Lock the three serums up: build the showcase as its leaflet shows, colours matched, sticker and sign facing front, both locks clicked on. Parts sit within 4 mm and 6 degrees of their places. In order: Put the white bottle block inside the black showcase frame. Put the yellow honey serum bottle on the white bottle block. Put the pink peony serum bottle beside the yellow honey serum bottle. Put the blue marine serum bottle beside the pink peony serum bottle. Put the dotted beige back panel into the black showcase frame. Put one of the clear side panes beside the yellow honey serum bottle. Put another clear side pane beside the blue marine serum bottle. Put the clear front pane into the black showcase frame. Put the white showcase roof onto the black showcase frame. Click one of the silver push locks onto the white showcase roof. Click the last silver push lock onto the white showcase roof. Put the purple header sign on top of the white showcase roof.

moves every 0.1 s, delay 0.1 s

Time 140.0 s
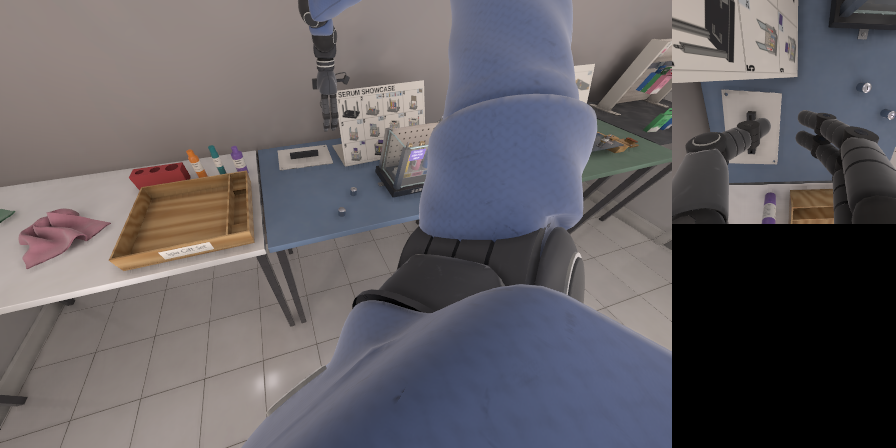C548 R489600475501600496523496403034t500471676i515527678m485527678e555474391 E453548

R455513520502501501500
R457519519
R463526517502500501500
R472534513
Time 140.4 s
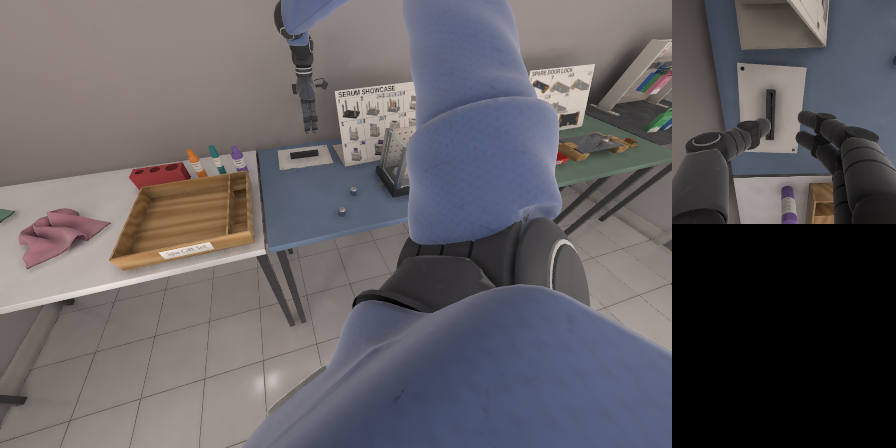C548 R470608484501600497523497403034t500471676i515527678m485527678e535481397 E453548

R482538508502500501500
R491534504
R496528501
R499519500
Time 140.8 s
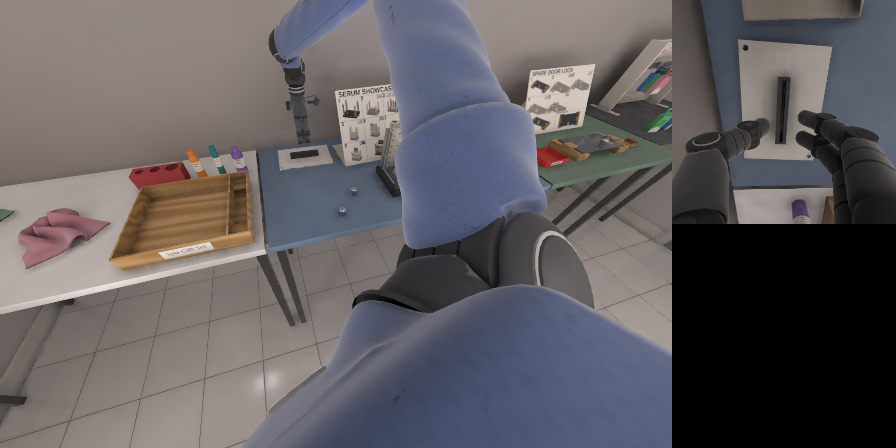C549 R463624488501600498523498403034t500471676i515527678m485527678e525492402 E453548

R501512499
hold
R500499498
R500498498
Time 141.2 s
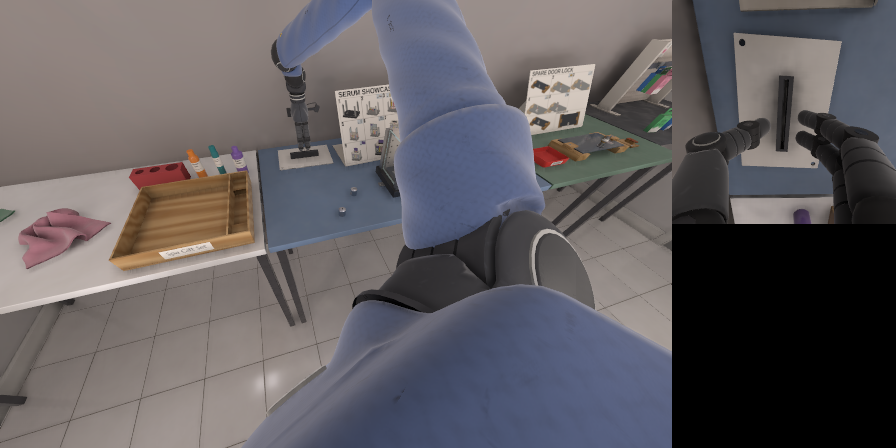C549 R463629488500600499523498403034t500471676i515527678m485527678e525495404 E453548

hold
hold
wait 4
R500503498
R500509498
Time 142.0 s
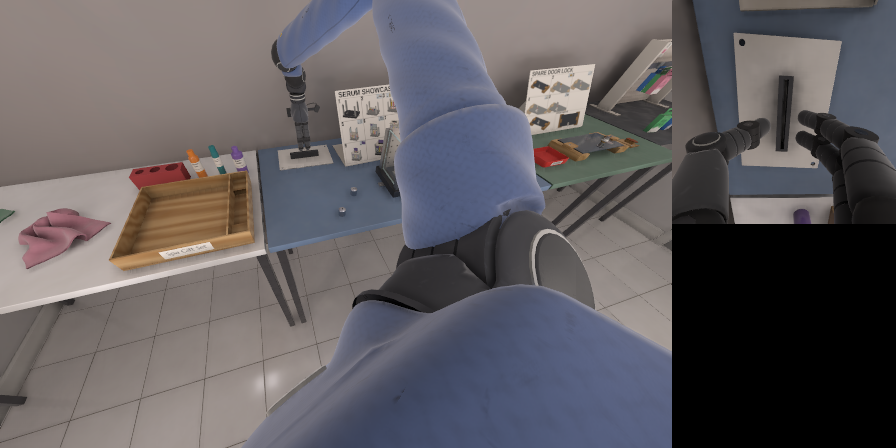C549 R463629488500600499523499403034t500471676i515527678m485527678e525495404 E453548

R500513498
R500515498
R500514498
R500511499t500504500i500496500m500496500
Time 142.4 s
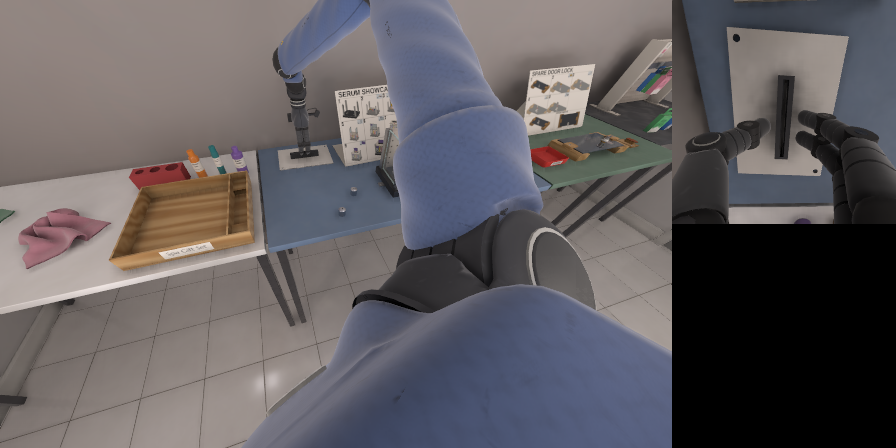C549 R463635488501600499523498403034t500471676i515527678m485527678e524498405 E453548

R500507499t500511500i500489500m500488500
R500503498t500511500i500489500
Rt500503499i500498499m500497499
Rt500509496i500494497m500493497
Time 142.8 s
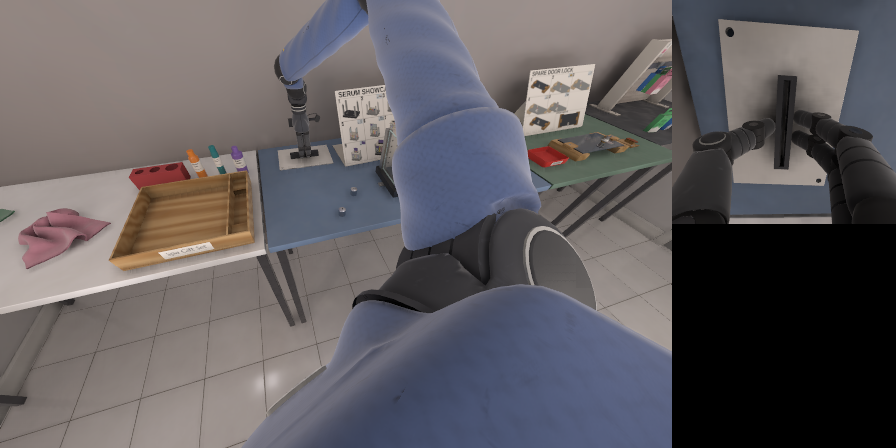C549 R463640488500600499523499403019t500478677i515520678m485520679e524501406 E453548

Rt500517492i500488495m500487494
Rt500521491i500485495m500484494
Ri500485495
hold
R500496499
hold
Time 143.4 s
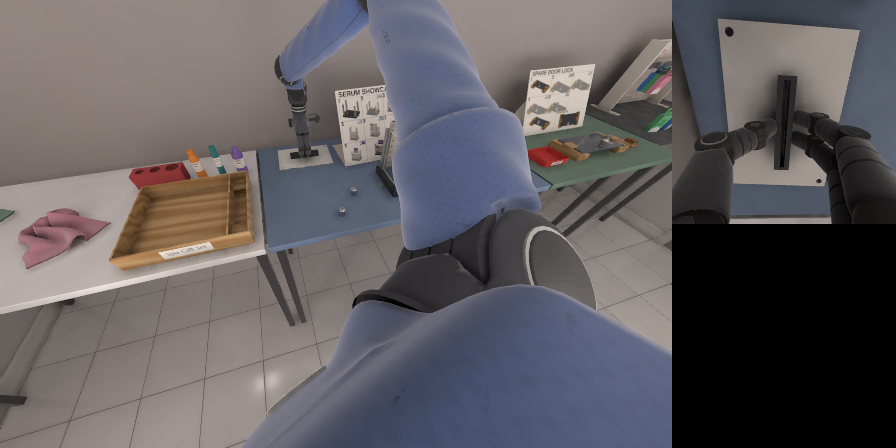C549 R463640488500600499523499403016t500480675i515519677m485519677e524501406 E453548

hold
hold
R500489498
R500480498
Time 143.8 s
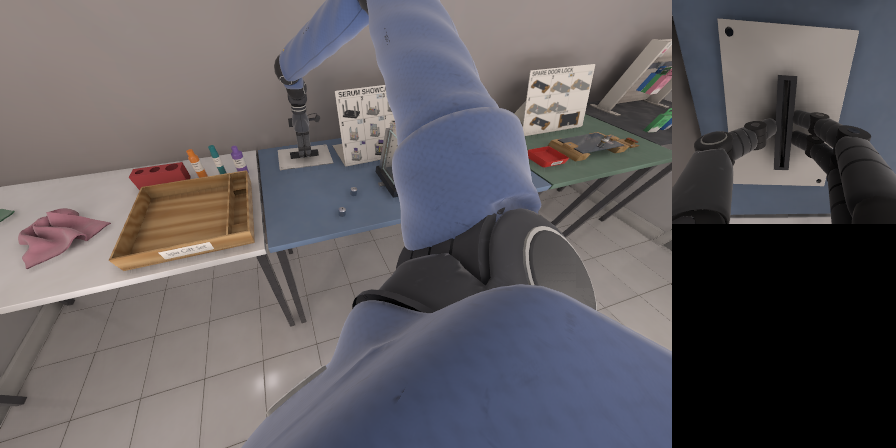C549 R463639488500600499523499403016t500480675i515519677m485519677e524501406 E453548

R500466498
R500454498e500486494
R500445499e499482491
R500443499
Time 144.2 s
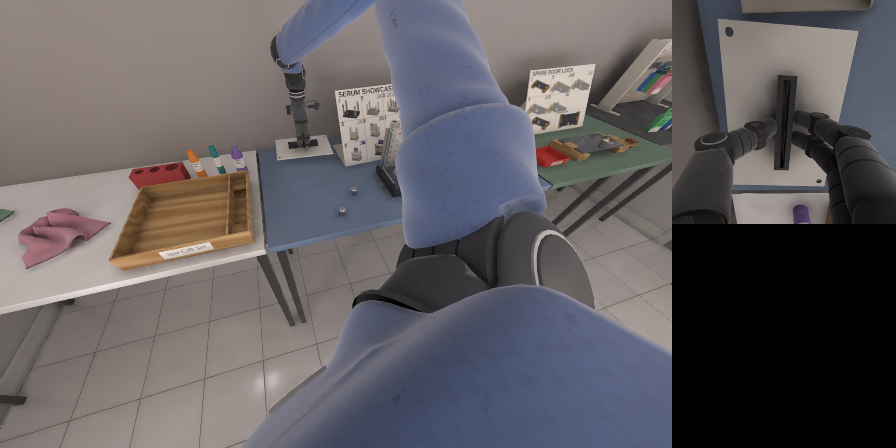C549 R463624488500600499523499403016t500480675i515519677m485519677e526494403 E453548

R499442499
R500442499
R500442499e495487492
R502442498e496490494
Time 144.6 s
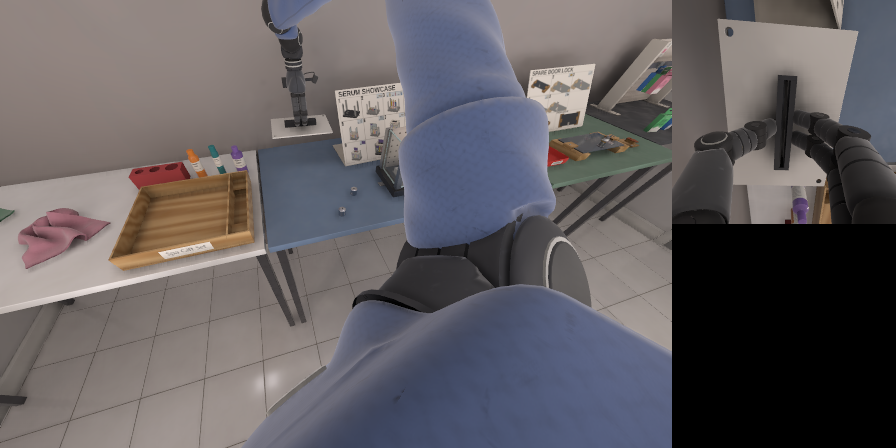C549 R463599488500600499523499403016t500480675i515519677m485519677e526481397 E453548

R506444497e496491494
R510444495e496487491
R517447492
R525451489
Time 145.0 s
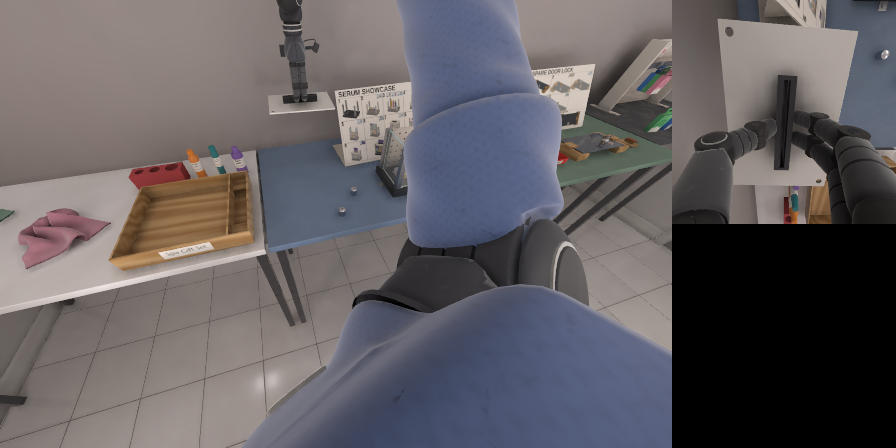C549 R466576487499600499523499403016t500480675i515519677m485519677e529474392 E453548

R535459486
R543468483
R549479482499499499500
R552487481
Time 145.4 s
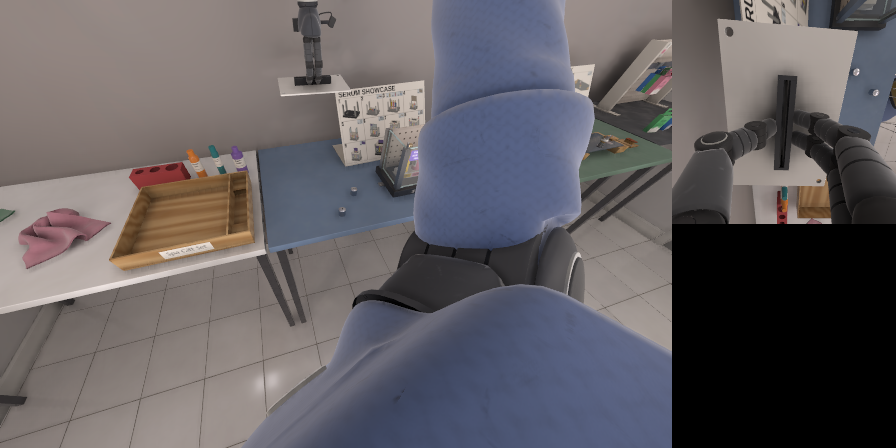C548 R482561481500600499523500403016t500480675i515519677m485519677e540463385 E453548

R552494480
R552499480
R552501480499499500500
R553502479
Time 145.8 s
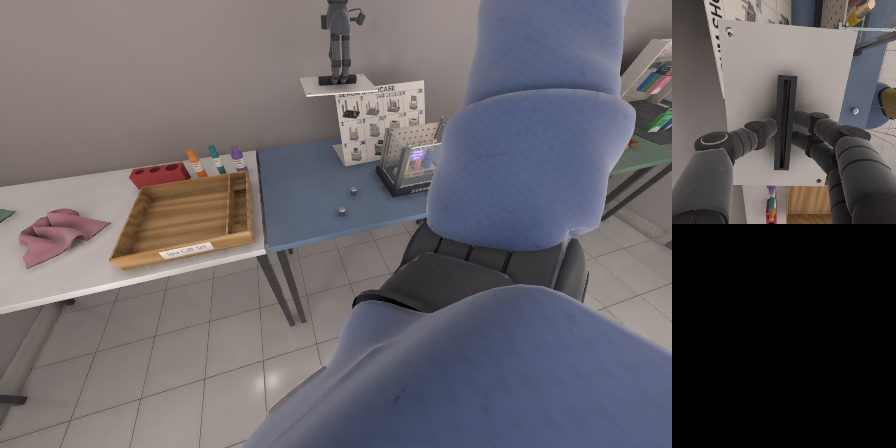C548 R504560473500600499524499403016t500480675i515519677m485519677e561459379 E453548

R552502479499499499500
R552502480
R552502480
R551502480500499499500e531498481
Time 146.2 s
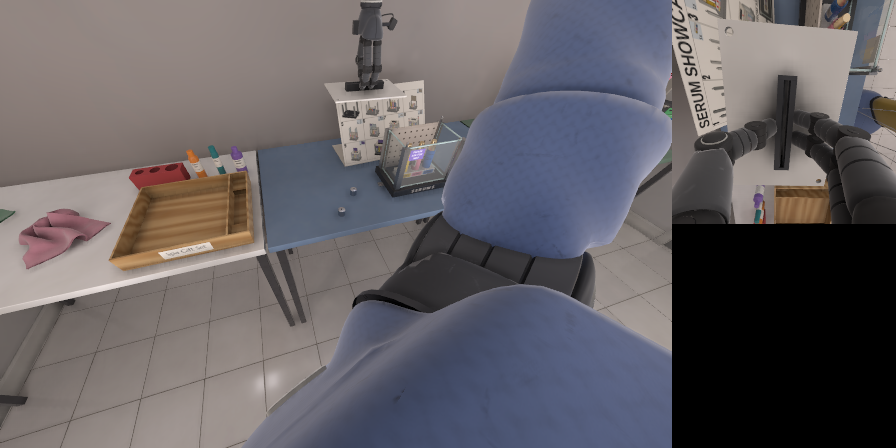C548 R527562465500600499525499403016t500480675i515519677m485519677e582459371 E453548

R551502480e524492477
R551501480499499499500e525496478
R552501480e529502481
R552502481e530504482
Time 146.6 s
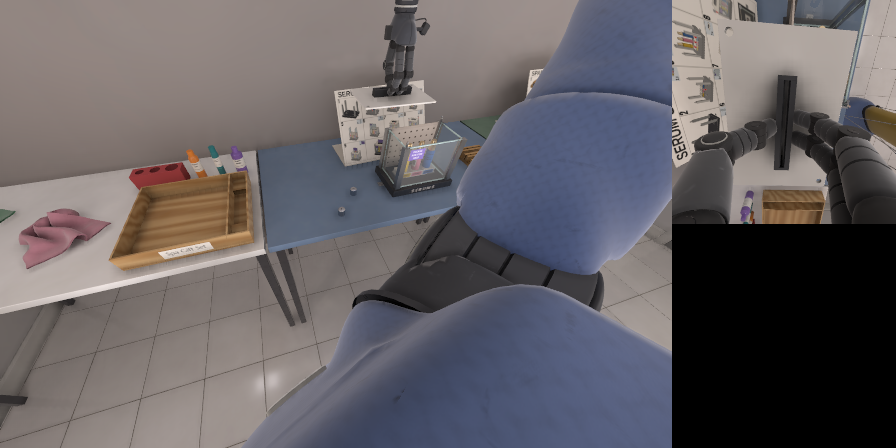C548 R550563458500600498527498404016t500480675i515519677m485519677e598457360 E453548

R552502480e528504481
R550505480500499499500e526505481
R544514482
R536524486
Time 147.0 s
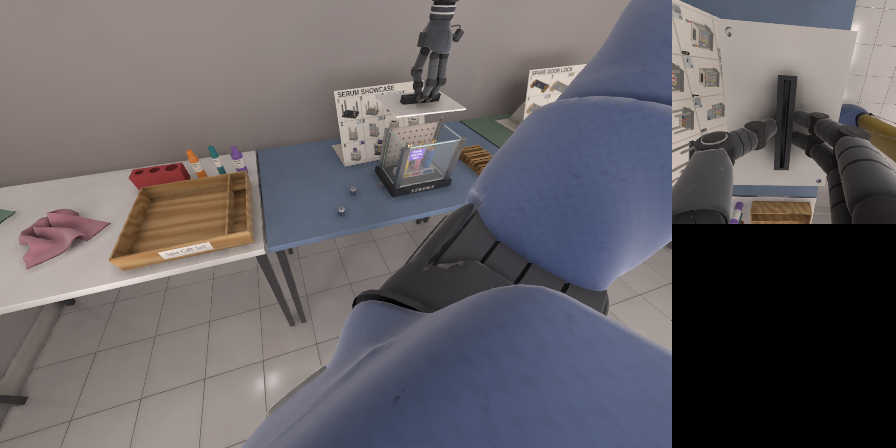C548 R572566450500600498527499404016t500480675i515519677m485519677e612459350 E453548

R522530492499500499500
R508528496
R501521498
R500511498
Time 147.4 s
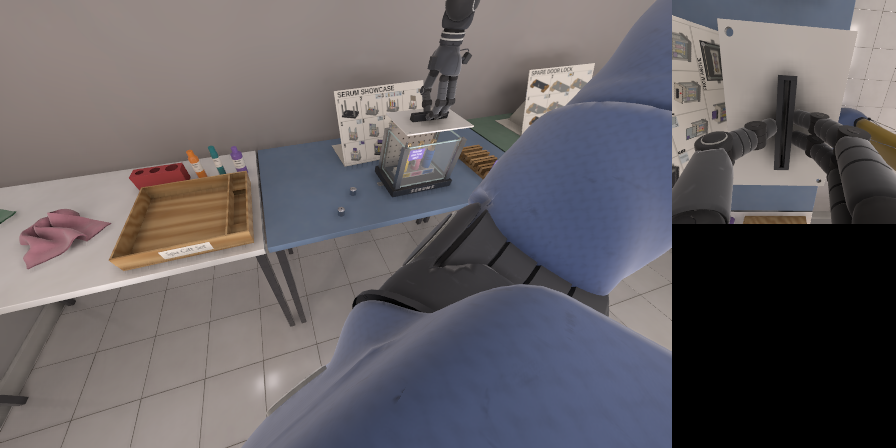C548 R579580447500600497528497404016t500480675i515519677m485519677e620465348 E453548

R500503497
hold
hold
hold
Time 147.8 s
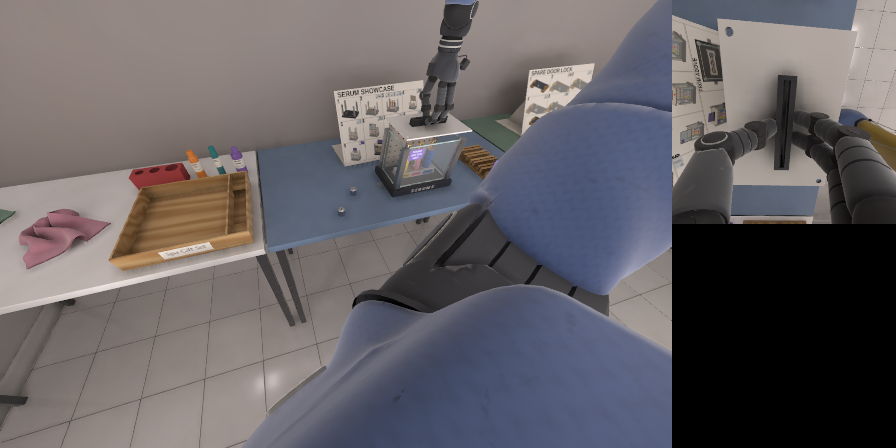C548 R580582447501600498528497404016t500480675i515519677m485519677e621467349 E453548

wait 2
R500498499
hold
R499498498
hold
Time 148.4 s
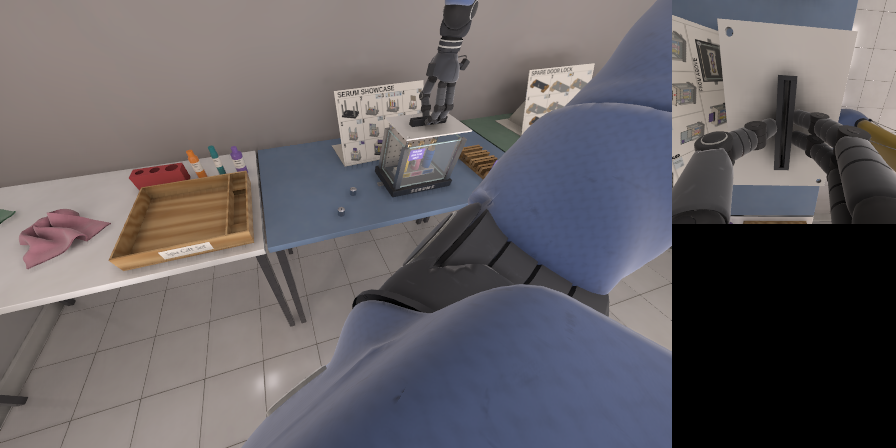C548 R580582447501600497528497404016t500480675i515519677m485519677e621467349 E453548

hold
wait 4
R500498498
R500500498500499499500
R500501498
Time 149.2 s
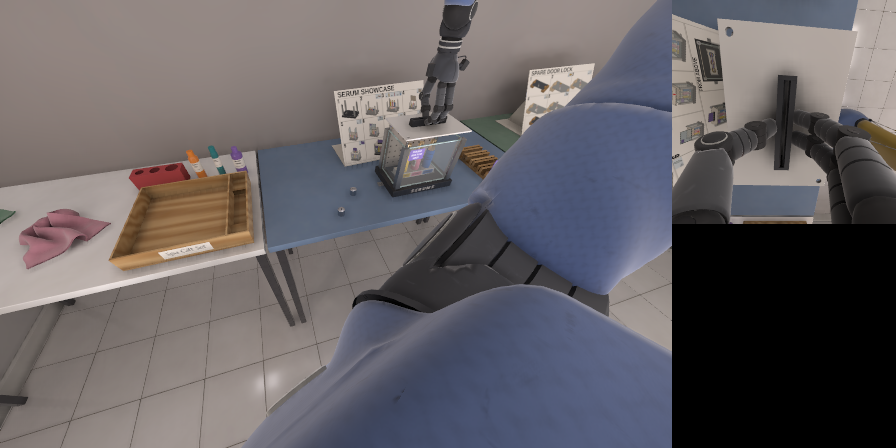C548 R579583447501600498528497404016t500480675i515519677m485519677e621467349 E453548

R500502499
R500503499
R501503498
R500502498
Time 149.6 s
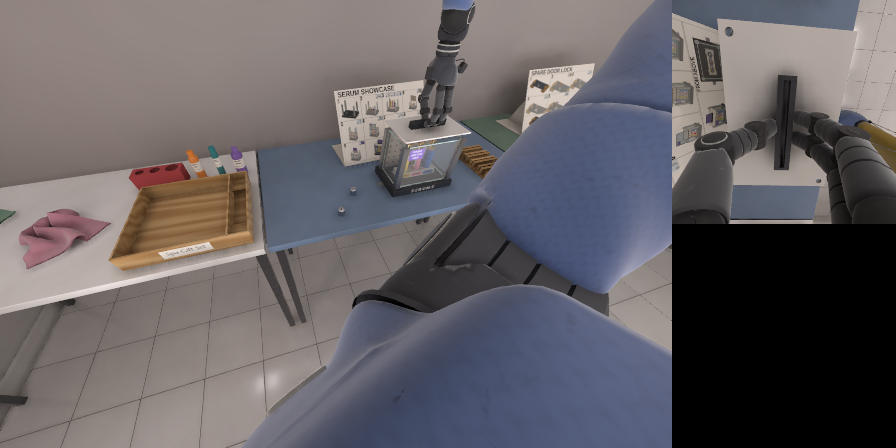C548 R580585447502600497528497404016t500480675i515519677m485519677e621468350 E453548

R500502498
R500502498
R500503498
R500503498
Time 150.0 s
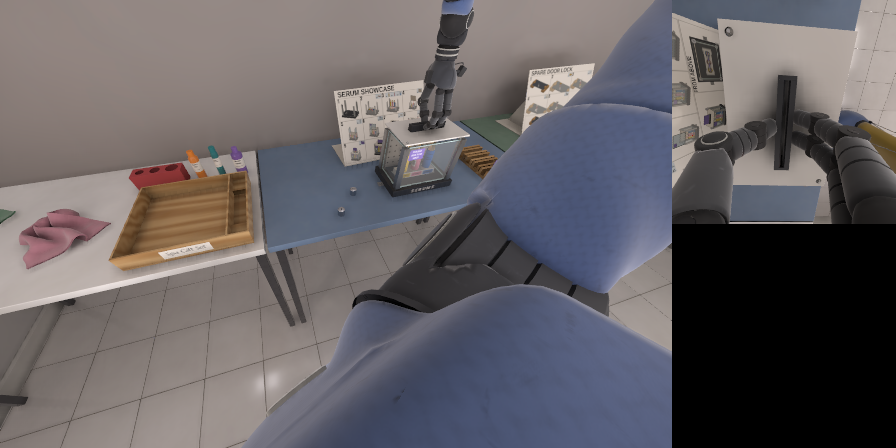C548 R580587447502600497528497404016t500480675i515519677m485519677e621469351 E453548

R500502498
R500502499
R500503499
R500503498
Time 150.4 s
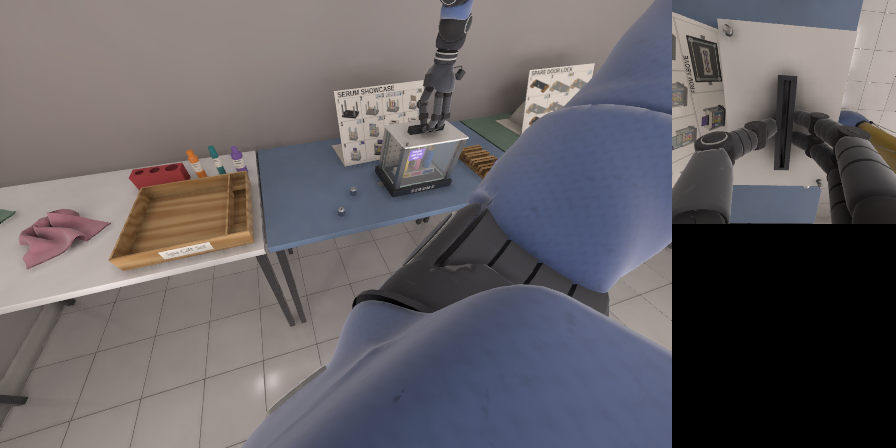C548 R580589447502600497528497404016t500480675i515519677m485519677e622470351 E453548

R500502498
R500497498
hold
hold
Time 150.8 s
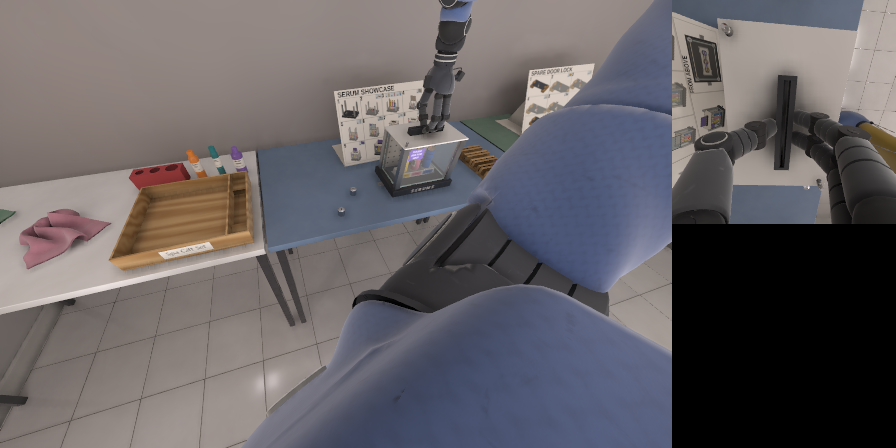C548 R580590447502600497528497404016t500480675i515519677m485519677e622470352 E453548

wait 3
R500498498t500513495i500489496m500489496
Rt500504499i500497499m500497499
Rt500499500i500501500m500501500
R499499499t500498500i500502500m500502500
Rt500497500i500503500m500503500
Rt500496500i500504500m500505500
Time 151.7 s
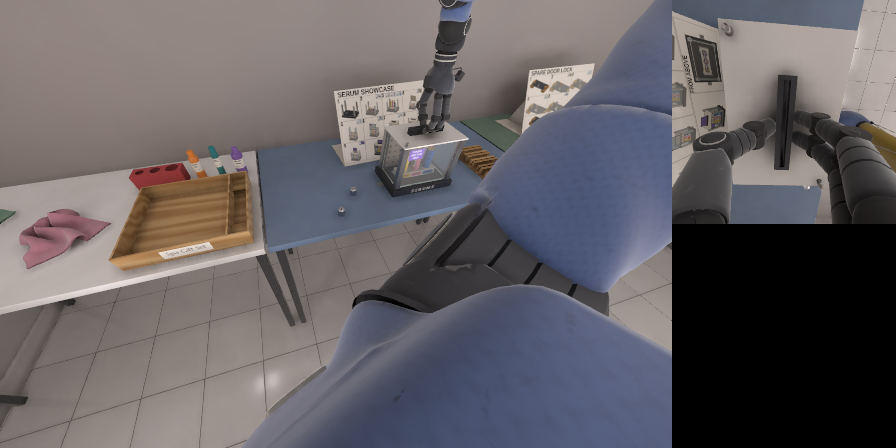C548 R580590447502600497528497404021t500478676i515521677m485521678e622470352 E453548

R500498498t500494500i500506500m500506500
hold
hold
hold
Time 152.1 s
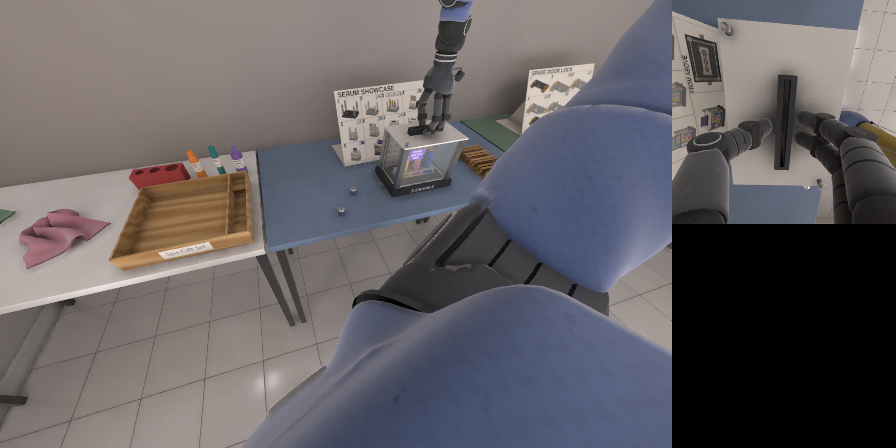C548 R580590447502600497528497404032t500472676i515527677m485527678e622470352 E453548

Rt500499501
Ri500500501
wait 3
R500492498
R500483498
R499470498
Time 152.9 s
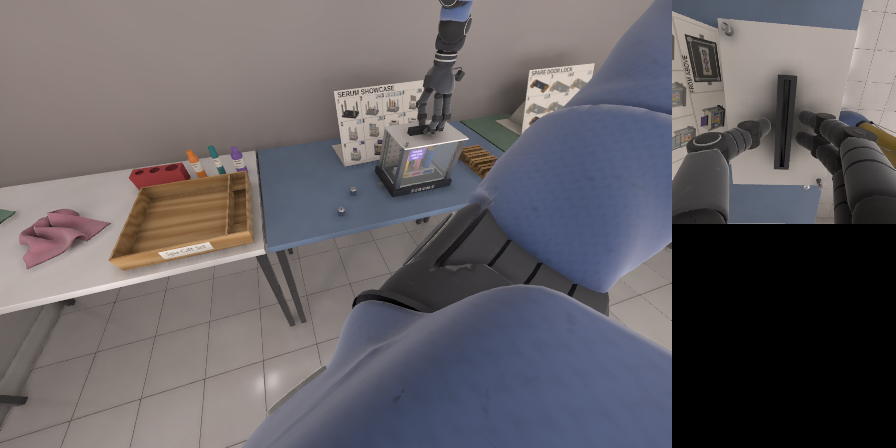C548 R580589447502600497528497404034t500471677i515527678m485527678e622470351 E453548

R495462495t500501500
R483466487
R470478478499500500500
R463495473
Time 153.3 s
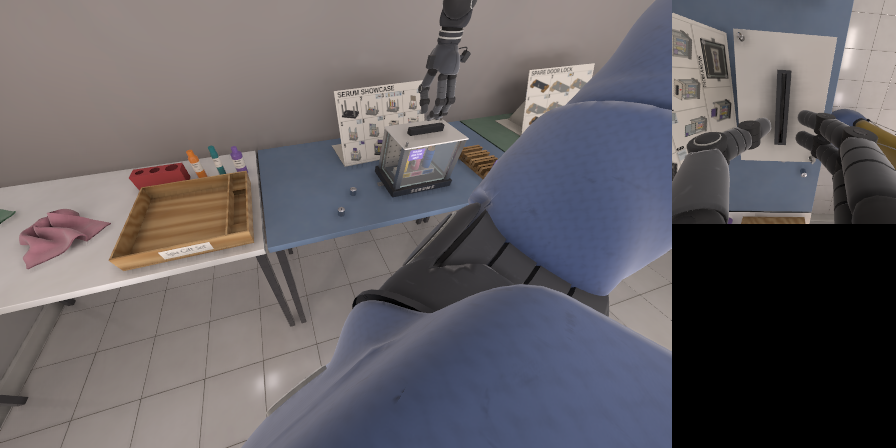C548 R576576445502600498528497404033t500471677i515527678m485527678e619463347 E453548

R460508472
R459513471
R459514470
R460513470
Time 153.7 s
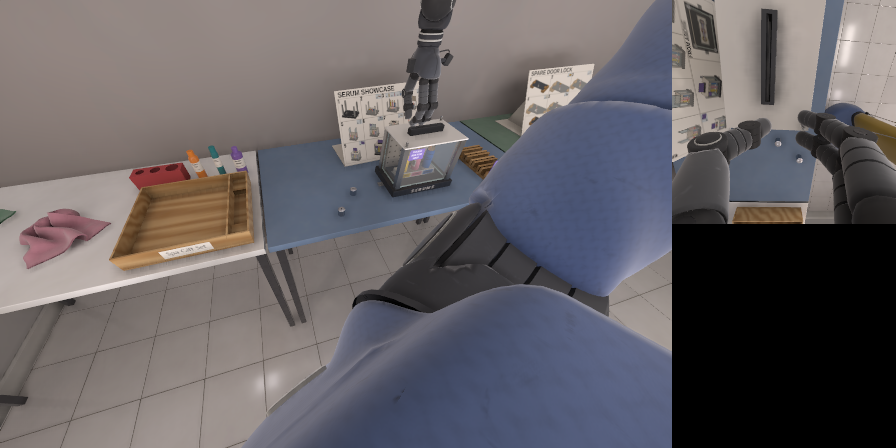C548 R559577433502600497528497404033t500472677i515527678m485527678e619463347 E453548

R459513470
R458514470
R459514471
R460514471
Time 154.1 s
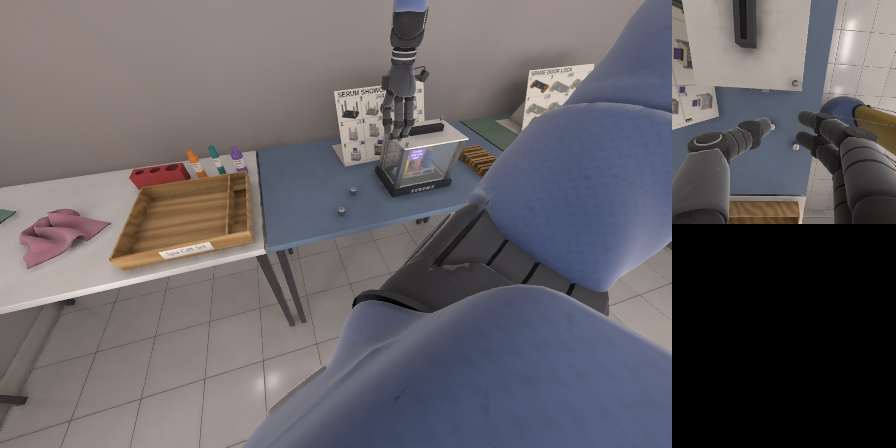C548 R541584421502600497528497404033t500472677i515527678m485527678e618467352 E453548

R459515470
R460517471500501502500
R461520472e487510522
R464525474
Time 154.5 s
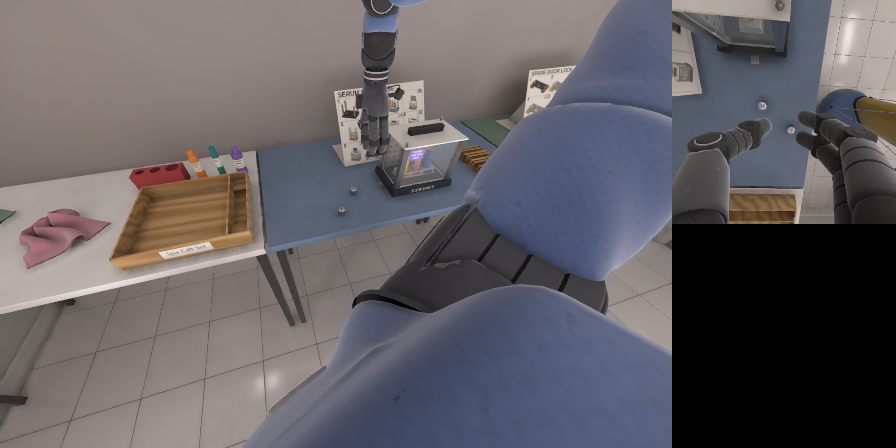C548 R524591409502600498528497404033t500472677i515527678m485527678e613470360 E453548

R467531477
R473538480
R479542484
R486543488
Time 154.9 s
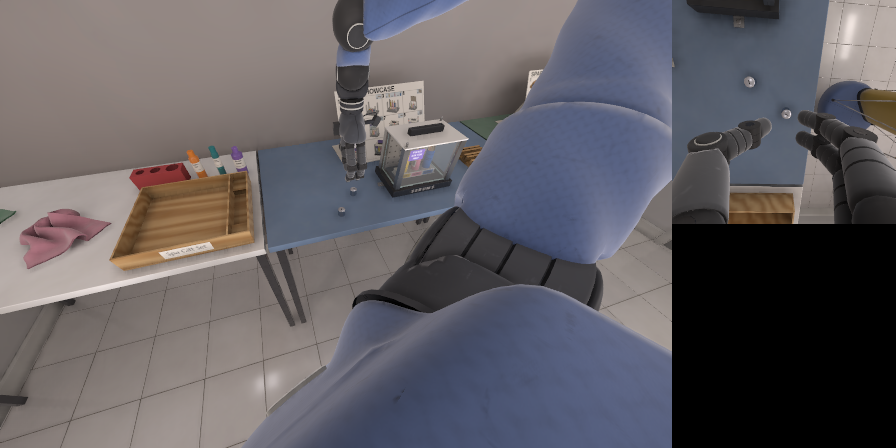C548 R510606399502600497528497404033t500472677i515527678m485527678e603474372 E453548

R491542492
R495536495
R498528497500500501500
R499519498
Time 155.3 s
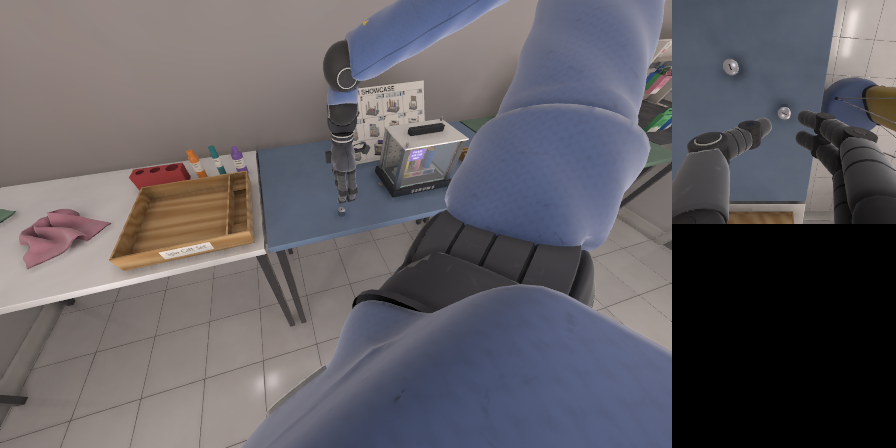C548 R505624395502600497527497404033t500472677i515527678m485527678e596482382 E453548

R500511499
R500504499
R500500499
hold
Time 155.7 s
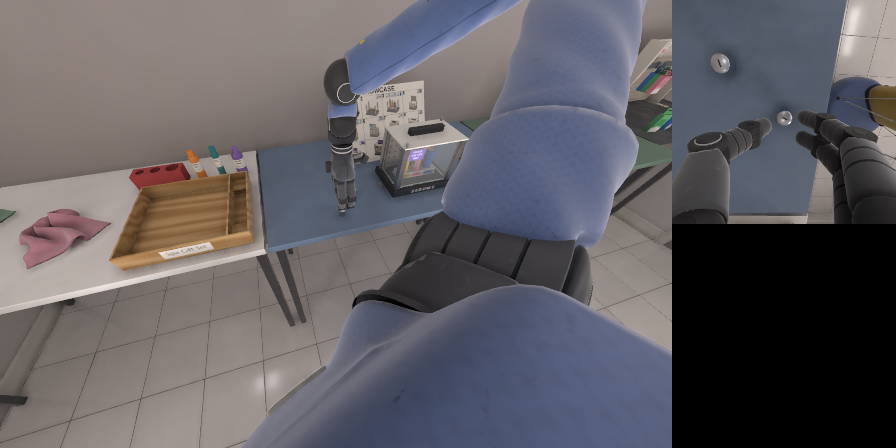C548 R505630395501600497528496404033t500472677i515527678m485527678e595485385 E453548

hold
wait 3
R500504498
R499509498
R499513499
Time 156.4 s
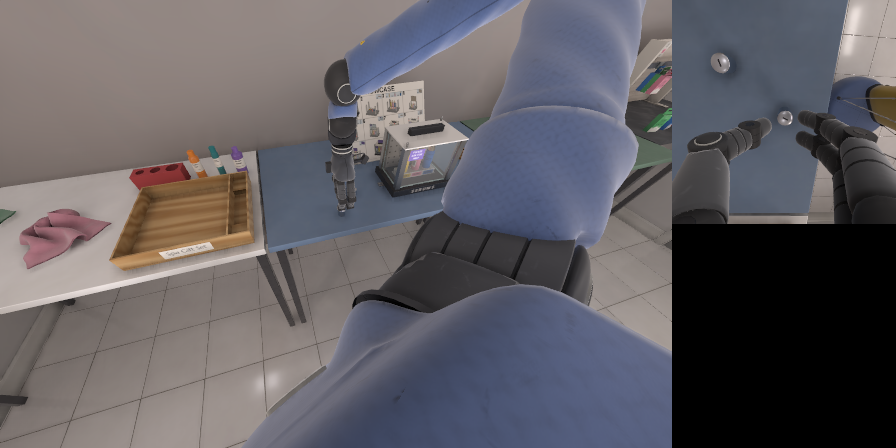C548 R505631395501600497528497404033t500472677i515527678m485527678e595486386 E453548

R500516499
R501515498
R501512498t500504500i500495500m500496500
R500507498t500512500i500487500m500489500
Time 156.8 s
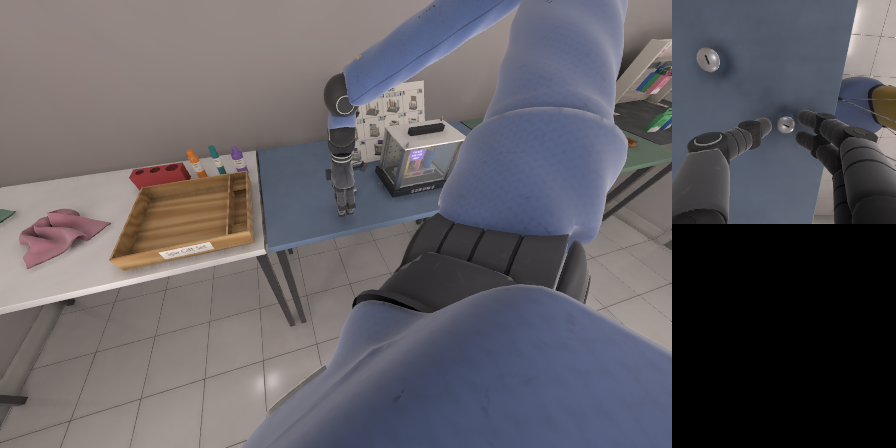C548 R505638395501600497528497404033t500472677i515527678m485527678e592489389 E453548

R499503498t500512500i500487500m500489500
Rt500505500i500494499m500490500
R500499499t500499499i500499499m500499500
Rt500509496i500492497m500495498
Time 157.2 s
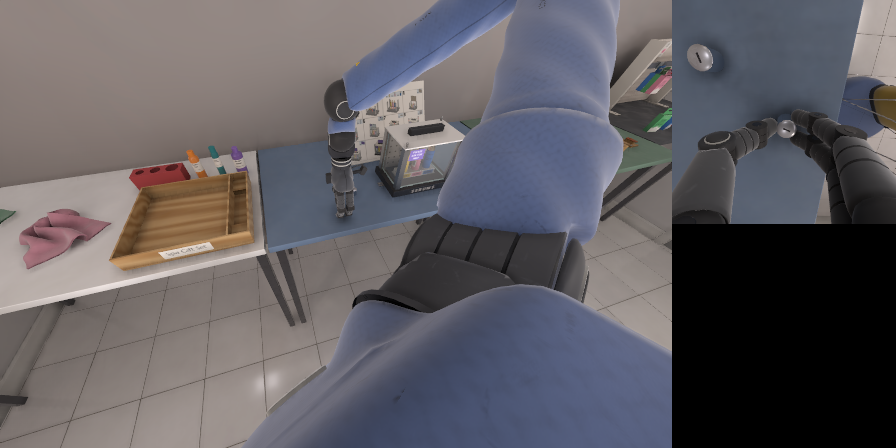C548 R505641395501600497528497404016t500480677i515519679m485519678e591491390 E453548

Rt500517493i500487495m500491496
R500498498t500518493i500486495m500490496
R500491498m500489496
R500483499t500515494
